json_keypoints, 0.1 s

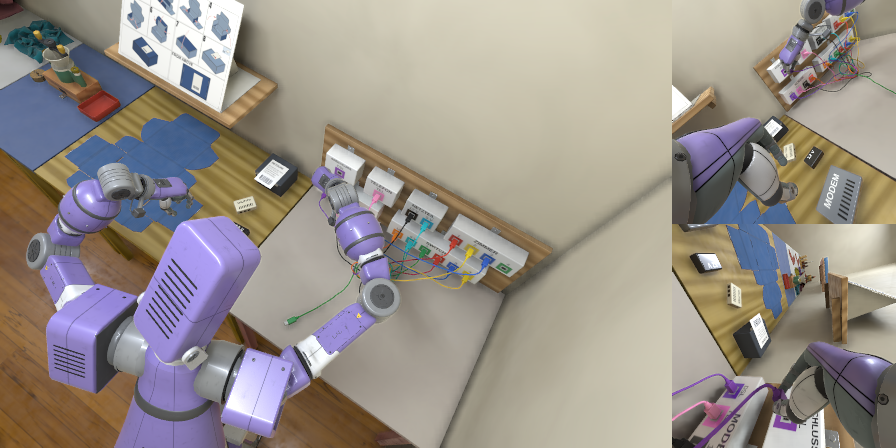R 719 -160 235, 66 -20 -73, 32 95 3, 3, tips 15 34 124, 17 58 126, 7 45 62, -10 44 55. L 459 220 264, 0 -1 -100, -82 57 0, 15, tips 15 -25 124, 15 -68 125, 6 -43 75, -10 -40 67. Base. Camera -29 -278 1251, 51 5 -86, 27 -96 10
{"right": {"points": [640.1, -136.0, 322.4, 715.6, -170.5, 235.0, 722.8, -149.1, 235.7], "thumb": [14.6, 34.0, 124.4], "index": [16.9, 58.3, 126.0], "middle": [6.6, 44.8, 62.1], "ring": [-10.1, 43.6, 55.5]}, "left": {"points": [458.7, 220.3, 383.9, 444.4, 229.7, 263.8, 473.4, 209.4, 264.0], "thumb": [15.0, -25.3, 124.4], "index": [15.1, -68.0, 125.3], "middle": [6.2, -43.3, 74.5], "ring": [-10.0, -40.1, 66.5]}, "base": [0.0, 0.0, 0.000]}

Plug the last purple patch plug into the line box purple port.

{"right": {"points": [645.1, -137.7, 322.3, 721.2, -171.1, 235.2, 727.6, -152.2, 235.8], "thumb": [19.7, 61.4, 112.9], "index": [21.1, 31.1, 113.6], "middle": [6.5, 44.8, 62.1], "ring": [-10.1, 43.7, 55.4]}, "left": {"points": [458.6, 220.5, 383.8, 444.1, 229.9, 263.8, 473.4, 209.4, 263.9], "thumb": [15.2, -24.6, 124.7], "index": [15.6, -68.3, 125.8], "middle": [6.1, -43.1, 74.5], "ring": [-10.0, -40.0, 66.6]}, "base": [-0.1, -0.1, 0.000]}
